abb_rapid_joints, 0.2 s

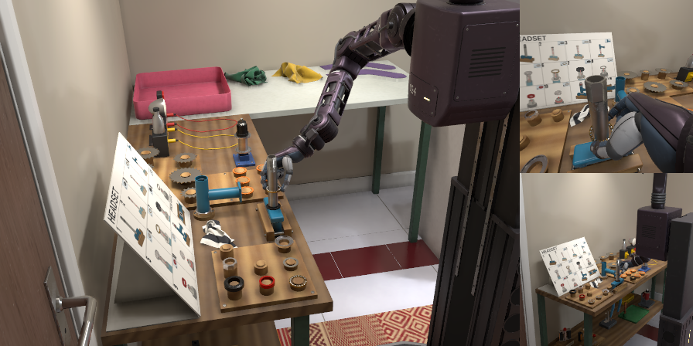R joints 5 71 -59 119 -28 -36 150, 383 -225 915, 34 58 -74, 86 -51 0, 22, tips 13 15 104, 13 62 105, 5 37 58, -8 35 51, -18 34 46. Torso joints 799. Base. Camera 611 913 1557, -15 -88 -46, -98 19 -4
MoveAbsJ [4.8,71.1,-58.6,118.9,-28.5,-36.3,150.2], vmax, fine, tool0;
g_MoveTo 22.0;
Set_thumb [13.0,14.6,104.4];
Set_index [12.7,61.9,105.0];
Set_middle [5.1,36.5,57.7];
Set_ring [-8.5,34.9,50.8];
Set_little [-18.0,34.0,45.8];
Set_torso [799.0];
Set_base [0.0,0.0,0.0];

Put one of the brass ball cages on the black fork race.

MoveAbsJ [4.5,66.9,-59.9,112.5,-33.8,-34.1,153.3], vmax, fine, tool0;
g_MoveTo 7.4;
Set_thumb [13.7,19.6,103.9];
Set_index [13.7,57.0,104.5];
Set_middle [5.1,36.5,58.1];
Set_ring [-8.6,34.9,50.7];
Set_little [-17.7,34.1,45.7];
